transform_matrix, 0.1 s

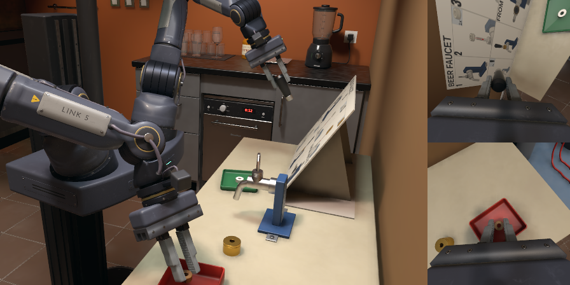R 485 -350 60, 50 -17 -85, -33 -94 0, 21. L 417 301 253, 50 15 -85, -82 -23 -52, 30. Base. Camera 753 -802 491, -42 83 -36, 89 46 3
right matrix: 0.801 -0.328 0.500 0.485 -0.280 -0.945 -0.171 -0.350 0.528 -0.003 -0.849 0.060; gripper: 0.021
left matrix: 0.277 -0.819 0.502 0.417 -0.961 -0.234 0.148 0.301 -0.004 -0.523 -0.852 0.253; gripper: 0.030
base: 0.000 0.000 0.000

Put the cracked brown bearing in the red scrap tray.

right matrix: 0.802 -0.328 0.500 0.486 -0.280 -0.945 -0.171 -0.350 0.528 -0.003 -0.849 0.053; gripper: 0.012
left matrix: 0.277 -0.819 0.502 0.417 -0.961 -0.235 0.148 0.301 -0.003 -0.523 -0.852 0.253; gripper: 0.022
